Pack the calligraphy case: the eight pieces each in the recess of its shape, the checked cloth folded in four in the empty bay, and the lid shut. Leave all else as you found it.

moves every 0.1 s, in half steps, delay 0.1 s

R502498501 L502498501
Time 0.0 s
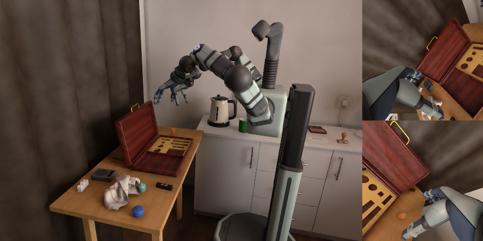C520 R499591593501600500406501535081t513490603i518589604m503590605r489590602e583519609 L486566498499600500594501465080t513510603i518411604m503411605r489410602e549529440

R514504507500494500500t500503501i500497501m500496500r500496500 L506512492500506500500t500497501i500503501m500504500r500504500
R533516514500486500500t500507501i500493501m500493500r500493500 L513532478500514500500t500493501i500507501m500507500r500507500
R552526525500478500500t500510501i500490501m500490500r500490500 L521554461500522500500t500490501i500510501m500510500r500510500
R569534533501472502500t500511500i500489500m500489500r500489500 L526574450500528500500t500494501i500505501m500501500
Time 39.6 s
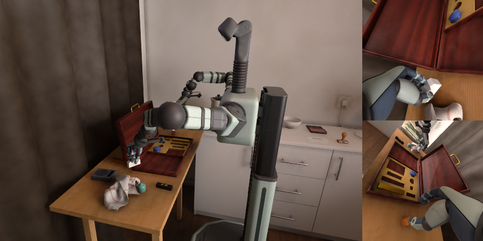C520 R502616606500600500424501435040t513513604i520565606m505566605r492534555e585561633 L448632485484598486566500425013t512475604i520450606m505449605r492465547e494554413

L538500602500528500500
L534498603502528499500
R503498497 L533496605502528499500
L532498603500528500500
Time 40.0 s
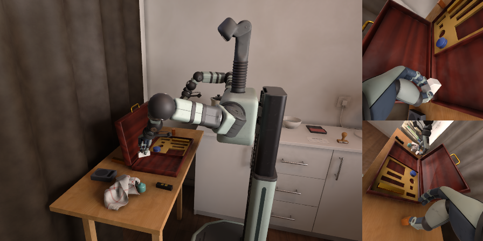C520 R502616606500600500424500435040t513513604i520565606m505566605r492534555e585561633 L456632508482598490548500412013t512475604i520450606m505449605r492464547e486551428

L532498603500528500500e474502588
L532498603502528499500e479508584
L530498604502528499500e486508585
L530498602502528499500e491508588
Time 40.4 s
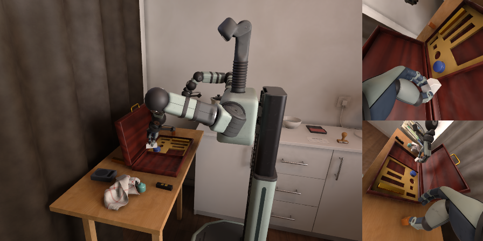C520 R502616606500600500424500435040t513513604i520565606m505566605r492534555e585561633 L463632531481598494528500404013t512475604i520450606m505449605r492464546e480550447

L532496601500528500500e496508586
L532498601500528500500e501512589
L530498604502528499500e508514589
L530498604502528501500e513516588
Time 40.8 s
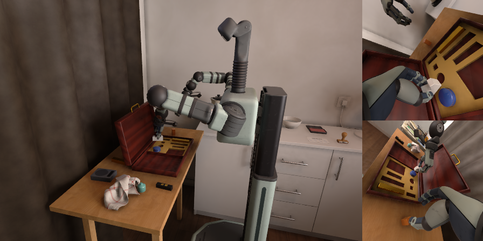C520 R502616606500600500424500435040t513513604i520565606m505566605r492534555e585561633 L469632555480598498507499400013t512475604i520450606m505449605r492464546e480552466

L532500601502528501500e518522590
L531504599502528499500e525526591
L525518586500526500500e526536582
L520536565501522502500
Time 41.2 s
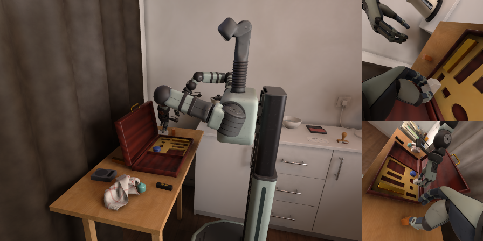C520 R502616606500600500424500435040t513513604i520565606m505566605r492534555e585561633 L475633578480598502486500401013t512475604i520450606m505449605r492464546e484556486

L512546536502516501500
L506546513502510499500
L502534499
hold
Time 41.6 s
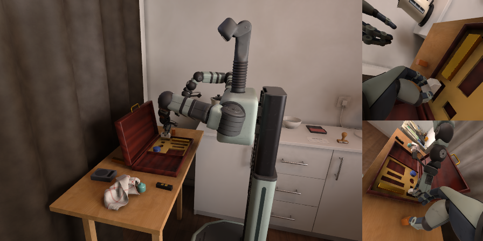C520 R502616606500600500424500435040t513513604i520565606m505566605r492534555e585561633 L477643585481598504475499403013t512475604i520450606m505449605r492464546e487565496

hold
hold
L501498498
hold
hold
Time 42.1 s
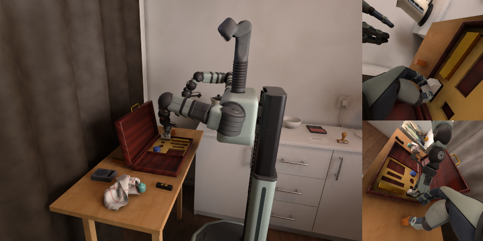C520 R502616606500600500424500435040t513513604i520565606m505566605r492534555e585561633 L477644585480598505475500403013t512475604i520450606m505449605r492464546e487566497

L501498496500502500500
hold
hold
hold
L500500500501498502500t500489497i499507498
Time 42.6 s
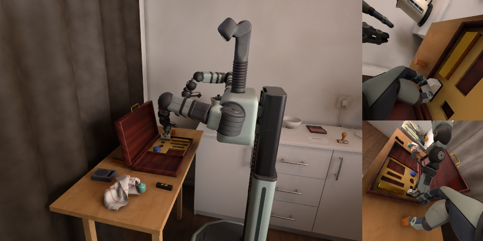C520 R502616606500600500424500435040t513513604i520565606m505566605r492534555e585561633 L477644585480598505474500403013t512475604i520450606m505449605r492464546e487566496

L498504501502494501500
L499508502502494499500
L499508502502494499500
L500508500
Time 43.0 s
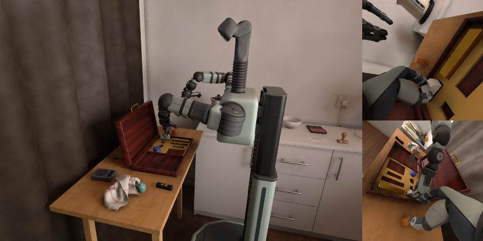C520 R502616606500600500424500435040t513513604i520565606m505566605r492534555e585561633 L477646586480598505478500403013t512475604i520450606m505449605r492464546e487567497

L501508498500498500500
L501508498
L501508498
L501508498
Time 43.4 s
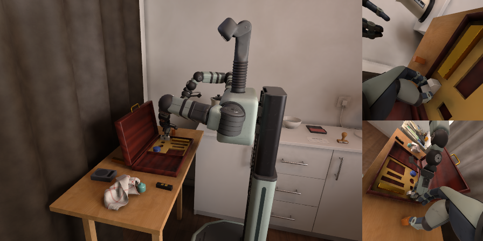C520 R502616606500600500424500435040t513513604i520565606m505566605r492534555e585561633 L476648586480598505479501402013t512475604i520450606m505449605r492464546e487569497

L501508498
L501506498
L501498498
hold
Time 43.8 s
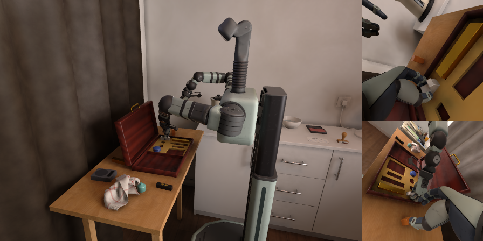C520 R502616606500600500424500435040t513513604i520565606m505566605r492534555e585561633 L476649586480598505479501402013t511476604i520450606m505449605r492464546e488570498

L501498498
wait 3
Lt502490497i499505498m500504498
Lt501496499i500502499m500502499
Lt500501500i500499500m500499500
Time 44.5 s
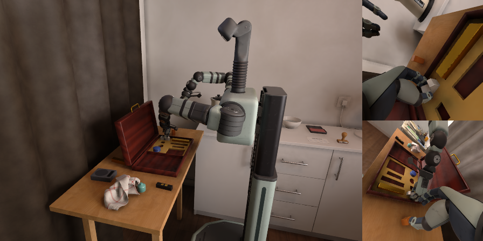C520 R502616606500600500424500435040t513513604i520565606m505566605r492534555e585561633 L477649586480598505479501402013t511476604i520450606m505449605r492464546e488570498

hold
Lt500501500i500499500m500499500
Li500499500m500499500
Lt500502500i500497500m500497500
Lt500503500
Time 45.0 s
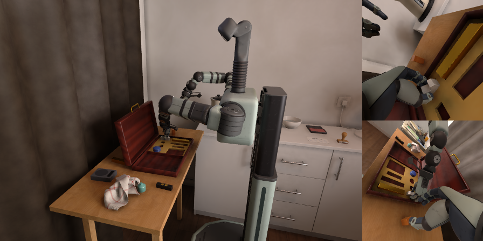C520 R502616606500600500424500435040t513513604i520565606m505566605r492534555e585561633 L476649586480598505479501402017t512478604i520448606m505447605r492464546e488570498

Lt500502500m500497500
hold
Lt500499500m500498500
Lt500498500
hold
Lt500499500
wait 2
L501478498
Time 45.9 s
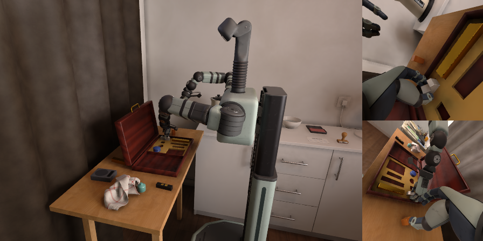C520 R502616606500600500424500435040t513513604i520565606m505566605r492534555e585561633 L476649586480598505479501402020t512478604i520446606m505444605r492464546e488570498

L500454494500498500500t500504500i500494500m500494501r500501503
L499438480500494500500t501507500i500490500m500492501r500501504
L498436461501490498500t501510500i500488499m500490500r500501504
L491454428501486496500t501511500i500488500m500490500r500501505
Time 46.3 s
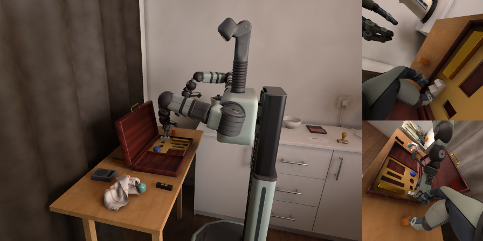C520 R502616606500600500424500435040t513513604i520565606m505566605r492534555e585561633 L476641585480598504481501402028t512481605i520441606m505440606r492465549e487563495

L488476402500482494500i500492500r500501505e468474411
L487492390500482494500e469484403
L486496388500484494500e477486400
L487498390500484494500r500500501e484492403
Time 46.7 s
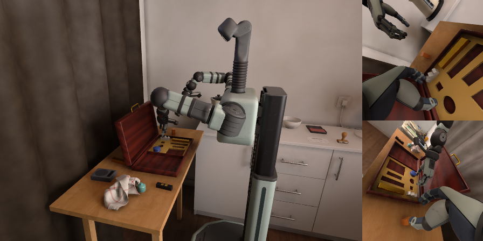C520 R502616606500600500424500435040t513513604i520565606m505566605r492534555e585561633 L474635566483599503493502400048t513491605i520430606m505430605r492466554e481556477

L487498392499484496500e492494401
L487498390499484496500
L487498390501486496500
L485498390501486496500
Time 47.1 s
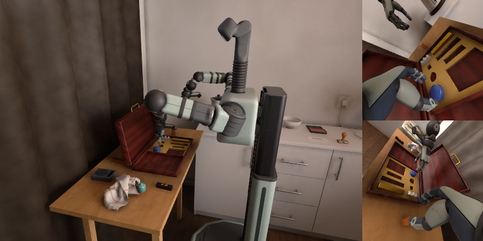C520 R502616606500600500424500435040t513513604i520565606m505566605r492534555e585561633 L470634542487599501506502400049t513492605i520430606m505430605r492466555e479554454

L487498390500484494500
L487498390498484494500e530504397
L487498390499486496500e537512401
L485498390501486496500e546514403
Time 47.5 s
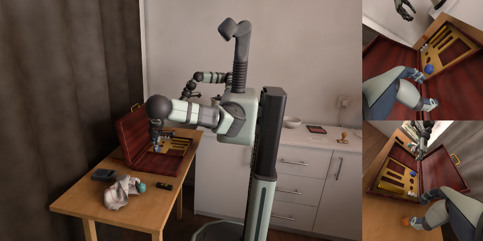C520 R502616606500600500424500435040t513513604i520565606m505566605r492534555e585561633 L467634518490600501517502402050t513492605i520430606m505430605r492466555e483554431

L485498390500484494500e552516409
L487498390498484494500
L487498390499484496500
L485498390501484496500
